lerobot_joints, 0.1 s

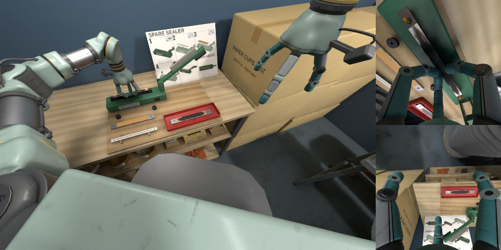R joints 113 36 -80 106 -116 136 114, 423 -159 329, 0 0 -100, 0 100 0, 142, tips 0 -82 147, 71 41 147, -71 41 147. L joints 85 56 -88 81 -126 107 21, 536 418 80, 0 0 -100, 86 52 0, 9, tips 0 22 133, 6 -4 133, -7 -4 132. Torso joints 361. Base. Camera 96 16 544, 55 12 -83, 21 -98 0
{"right_j1.pos": 113.3, "right_j2.pos": 36.0, "right_j3.pos": -79.7, "right_j4.pos": 105.7, "right_j5.pos": -115.6, "right_j6.pos": 136.2, "right_j7.pos": 114.1, "right_grip.pos": 100, "right_thumb_x.pos": 0.0, "right_thumb_y.pos": -81.8, "right_thumb_z.pos": 146.7, "right_index_x.pos": 70.7, "right_index_y.pos": 40.8, "right_index_z.pos": 146.7, "right_middle_x.pos": -70.7, "right_middle_y.pos": 40.8, "right_middle_z.pos": 146.7, "left_j1.pos": 85.5, "left_j2.pos": 56.5, "left_j3.pos": -87.5, "left_j4.pos": 80.9, "left_j5.pos": -126.3, "left_j6.pos": 107.0, "left_j7.pos": 21.4, "left_grip.pos": 6, "left_thumb_x.pos": 0.0, "left_thumb_y.pos": 22.3, "left_thumb_z.pos": 132.6, "left_index_x.pos": 5.6, "left_index_y.pos": -4.0, "left_index_z.pos": 132.6, "left_middle_x.pos": -6.8, "left_middle_y.pos": -4.2, "left_middle_z.pos": 132.2, "t1.pos": 361.1, "forward.pos": 0.0, "left.pos": 0.0, "turn_left.pos": 0.0}

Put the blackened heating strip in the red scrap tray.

{"right_j1.pos": 113.3, "right_j2.pos": 36.0, "right_j3.pos": -79.7, "right_j4.pos": 105.8, "right_j5.pos": -115.6, "right_j6.pos": 136.2, "right_j7.pos": 114.2, "right_grip.pos": 100, "right_thumb_x.pos": 0.0, "right_thumb_y.pos": -81.8, "right_thumb_z.pos": 146.7, "right_index_x.pos": 70.7, "right_index_y.pos": 40.8, "right_index_z.pos": 146.8, "right_middle_x.pos": -70.7, "right_middle_y.pos": 40.8, "right_middle_z.pos": 146.8, "left_j1.pos": 88.0, "left_j2.pos": 56.5, "left_j3.pos": -88.1, "left_j4.pos": 80.9, "left_j5.pos": -126.4, "left_j6.pos": 109.4, "left_j7.pos": 20.2, "left_grip.pos": 0, "left_thumb_x.pos": 0.0, "left_thumb_y.pos": 18.2, "left_thumb_z.pos": 130.5, "left_index_x.pos": 1.3, "left_index_y.pos": -0.8, "left_index_z.pos": 129.2, "left_middle_x.pos": -2.9, "left_middle_y.pos": -1.6, "left_middle_z.pos": 128.9, "t1.pos": 361.2, "forward.pos": 0.0, "left.pos": 0.0, "turn_left.pos": 0.0}
